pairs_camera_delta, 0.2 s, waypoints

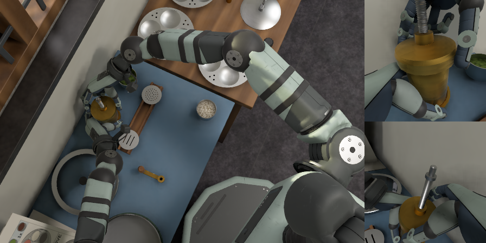R -217 -39 1210, -1 74 67, -100 0 -1, 71, tips 12 -5 104, 19 78 105, 5 78 105, -9 34 55. L -217 -16 1293, 30 -41 86, 89 43 -11, 64, tips 12 -1 105, 20 -76 106, 6 -77 105, -9 -36 46. Base. Camera 1272, 1 -23 -97

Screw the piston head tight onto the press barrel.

R: position x=+2 y=+0 z=+1 rotation rx=-0.2 ry=+3.9 rz=+16.0 grip=-7 thumb thumb_x=+0 thumb_y=+7 thumb_z=+1 index index_x=+0 index_y=-3 index_z=+0 middle middle_x=+0 middle_y=-2 middle_z=+0 ring ring_x=+0 ring_y=+0 ring_z=-1 | L: position x=+0 y=+0 z=+0 rotation rx=+0.0 ry=+0.3 rz=+0.0 grip=-15 thumb thumb_x=+3 thumb_y=-39 thumb_z=-6 index index_x=-3 index_y=+18 index_z=-1 middle middle_x=+0 middle_y=+20 middle_z=-3 ring ring_x=+0 ring_y=+0 ring_z=+0 | base forward=+0 left=+0 turn_left=+0.0
